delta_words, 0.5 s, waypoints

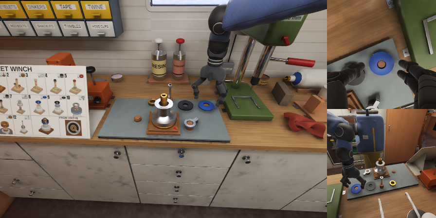R 221 428 607, 2 100 0, 88 -2 -48, 89, tips 0 -56 176, 15 55 178, -15 55 178. Camera 499, 0 63 77, 100 0 0

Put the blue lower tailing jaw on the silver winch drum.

R left 3 down 32 near 1 close 14t500508500i500492500m500492500
